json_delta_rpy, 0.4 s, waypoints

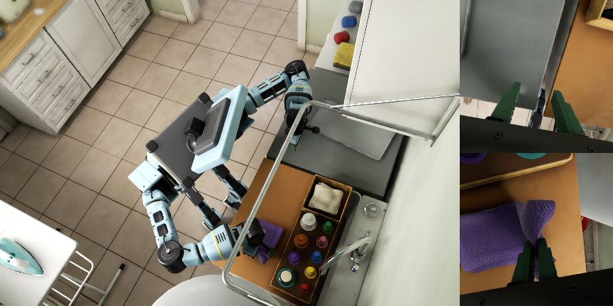R 536 -150 104, 4 -14 -99, 28 -95 14, 7. L 367 326 156, 1 0 -100, 29 -96 1, 47. Base. Camera 879 -318 1596, -43 25 -87, 72 68 -16

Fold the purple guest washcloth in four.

{"right": {"position": {"x": -7.0, "y": 24.4, "z": 5.7}, "rotation": {"roll": -6.8, "pitch": -2.2, "yaw": 0.1}, "grip": 0.05}, "left": {"position": {"x": 0.2, "y": 0.2, "z": -0.5}}, "base": {"forward": 0.4, "left": -0.4, "turn_left": 0.0}}
